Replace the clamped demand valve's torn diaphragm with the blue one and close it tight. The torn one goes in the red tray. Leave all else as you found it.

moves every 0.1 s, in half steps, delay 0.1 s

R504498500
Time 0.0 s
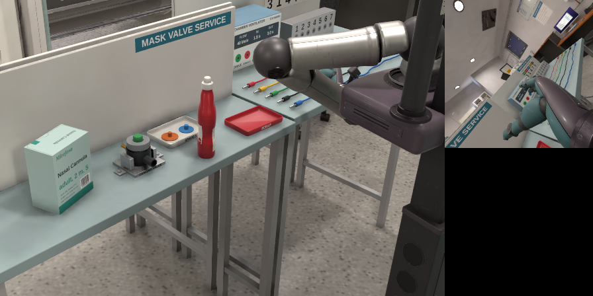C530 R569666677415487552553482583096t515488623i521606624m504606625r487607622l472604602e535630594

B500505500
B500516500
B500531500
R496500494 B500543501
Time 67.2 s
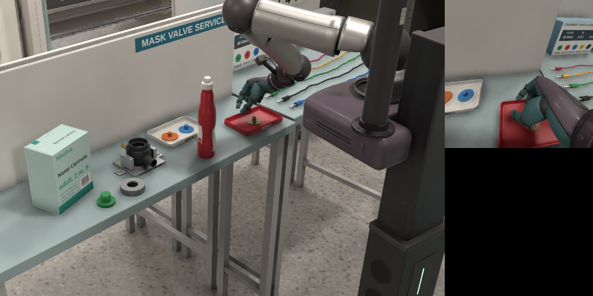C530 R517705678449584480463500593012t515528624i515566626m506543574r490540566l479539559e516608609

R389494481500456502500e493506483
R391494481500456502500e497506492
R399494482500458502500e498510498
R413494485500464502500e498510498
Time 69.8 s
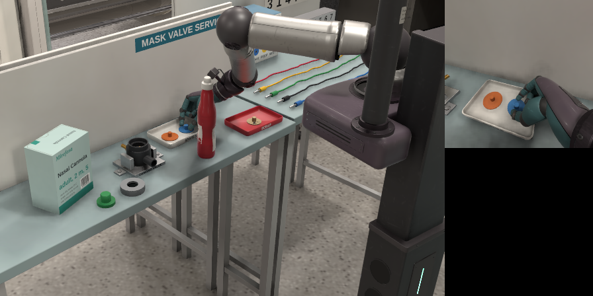C530 R479714666461583460428500570012t515528624i515566626m506543574r490540566l479539559e513615603

Rt500505500i500493500
hold
Rt500505500i501492500
Rt500505500i501492500
Rt500505500i501493500
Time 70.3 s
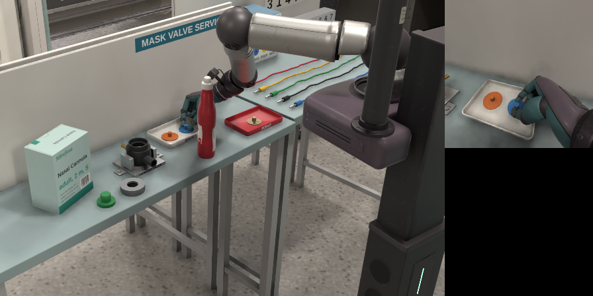C530 R479714666461583460428500570003t515533625i516559626m506543574r490540566l479539559e513615603

Rt500504499i501494498
Rt501510496i502489495m500500497r500500498l500500498
Rt502516494i503484493r500500497
Rm500500497r500500497l501500497
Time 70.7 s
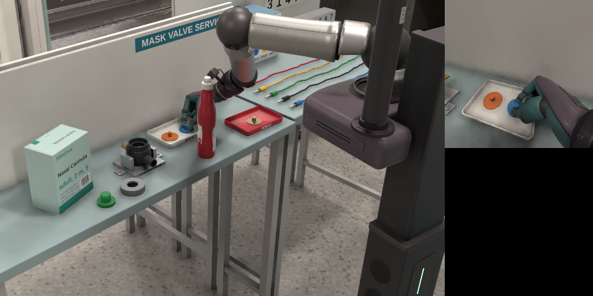C530 R479713666461583460429500570001t515533624i516556626m506543573r490540565l479540558e513615603

Rt502516495i503484494m500500497r500500497
Rm500500497r500500497l501501498
Rm500500497r500500497l500500498
Rm500500497r500500497l500500498
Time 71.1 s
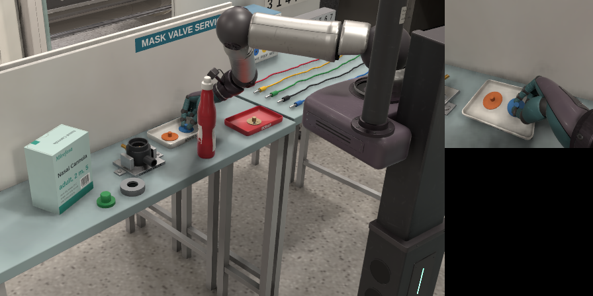C530 R479714666461583460428500570000t515535624i519556626m506543569r490540561l479540555e513615603

hold
Rt503515495m500500497r500501497l500501498
R504496500
R504492500
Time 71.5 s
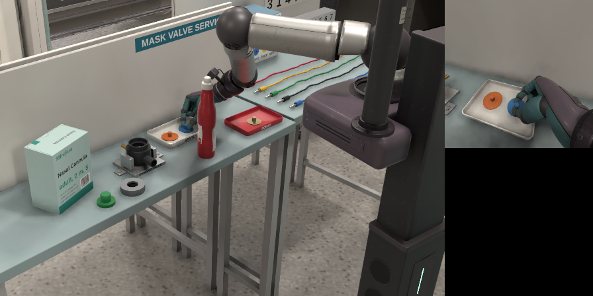C530 R479714666461583460428500570000t515535624i519556626m506544565r490541558l479540553e513615603

R504484500t504515495i500483493m500501498r500501499l500501498
R502470498
R498454496
R495438492500504500500i503484494m500501499r499501499e498456478
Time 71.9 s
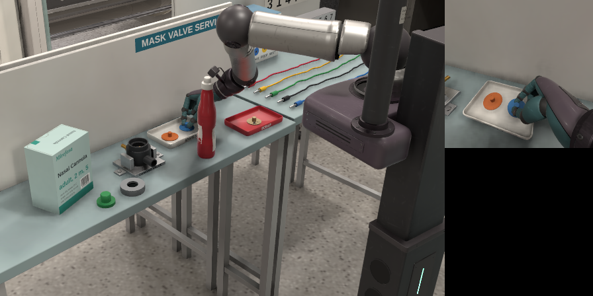C530 R479711666461583460429500570001t516534624i516556626m506544563r490542557l478542551e513612602

R487422483500508500500e497442460
R478402472500514500500e499424440
R469388463500516500500e504408426
R465380459500520500500e511402417
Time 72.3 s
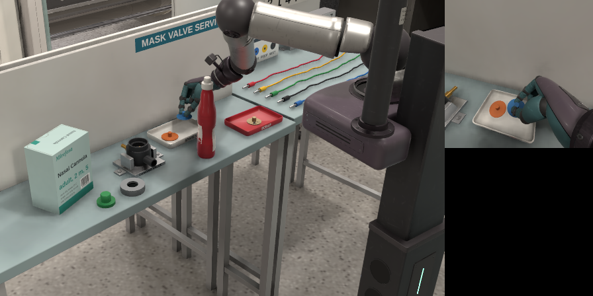C530 R477697663459583462432500574001t516534624i517556626m506545563r490542556l478542551e513600593

R463380455498520502500e519402413
R461380455498522502500e527404414
R460390447500522500500e535410410
R455402438500522500500e539418409
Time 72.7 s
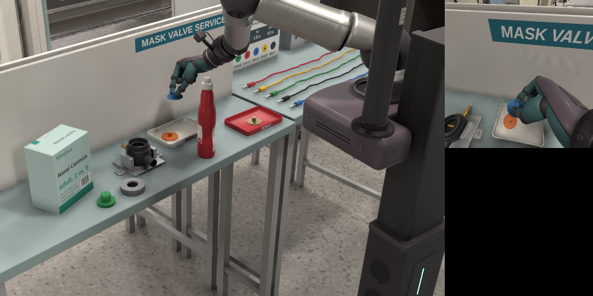C530 R470678656454583467442500581001t516534624i517556626m506545563r490542556l478542551e517584578

R452426422500520500500e540434405
R447448410500520500500e540450405
R448480402500520500500e531474406
R454512402500522500500e523498410
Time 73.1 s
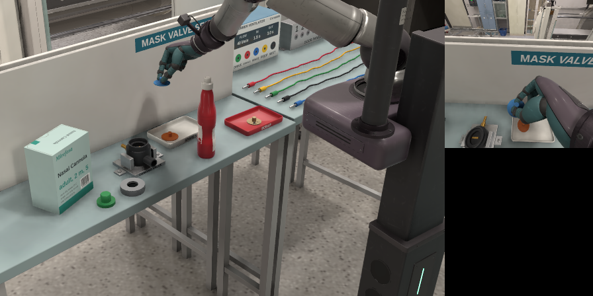C530 R461666643451583473452500588001t516534624i517556626m506545563r490542556l478542551e523574563

R461546407500522500500e509532414
R471576415500522502500e497562415
R476594420500522502500e490584417
R482604424500522502500e492596419
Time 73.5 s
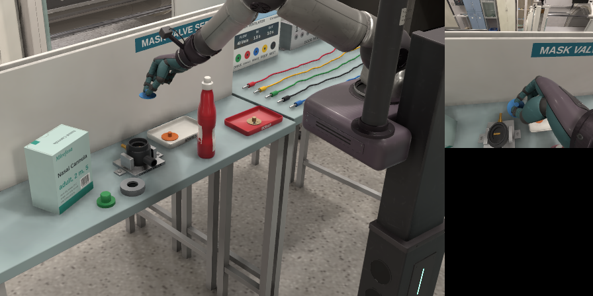C530 R454674628448583479463500593001t516534624i517556626m506545563r490542556l478542551e523582549

R483600430500520500500e498594424
R487590439500516500500e501584440
R490568453500512500500e504564454
R494544469500508500500e502542474
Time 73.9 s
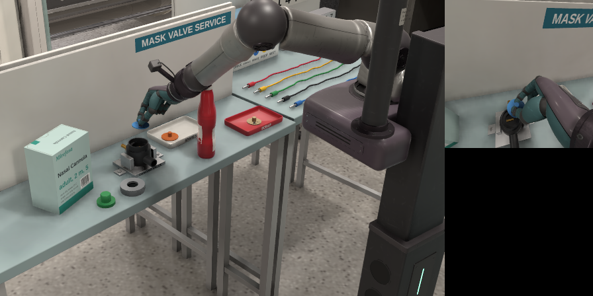C530 R450690617446583485474500596001t516534624i517556626m506545563r490542556l478542551e523596538

R499522484e501522488
hold
hold
hold
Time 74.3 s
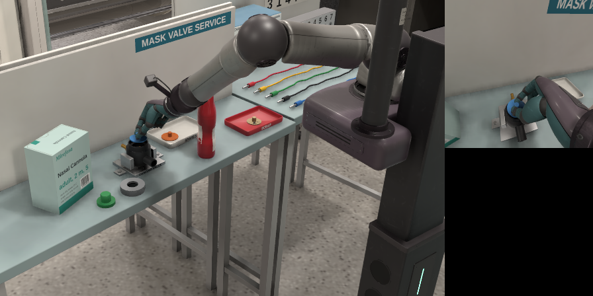C530 R450695614445583486476500597001t516534624i517556626m506545563r490542556l478542551e523599536

R502498500
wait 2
R502500500
R502502500
R502508502
R502512502
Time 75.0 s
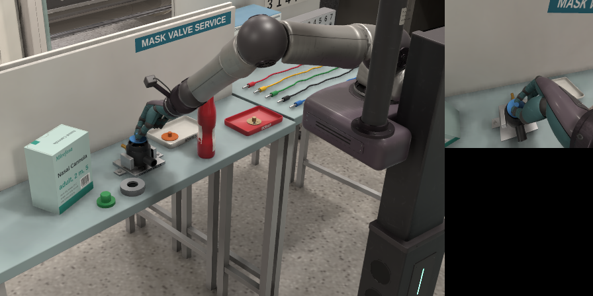C530 R450695614445583486476500597001t516534624i517556626m506545563r490542556l478542551e523599536

R502516502
R502518500
R502516500
R502514500
